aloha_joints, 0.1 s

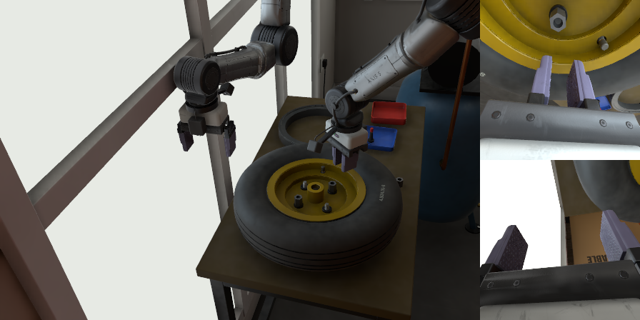R joints 6 1 12 101 -1 -106 -13, 420 -315 252, 0 0 -100, 0 100 0, 94. L joints 68 -7 -144 89 59 -44 -103, 285 -29 151, 0 0 -100, -70 -72 0, 23. Torso joints 655. Camera 1198 94 837, -74 -32 -59, -33 94 -10
[1.183, -0.130, -2.506, 1.548, 1.028, -0.760, -1.805, 0.24, 0.096, 0.009, 0.218, 1.758, -0.013, -1.855, -0.221, 1.00, 0.655]

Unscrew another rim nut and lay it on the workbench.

[1.190, -0.155, -2.501, 1.476, 1.112, -0.735, -2.323, 0.24, 0.096, 0.009, 0.218, 1.757, -0.012, -1.853, -0.221, 1.00, 0.656]
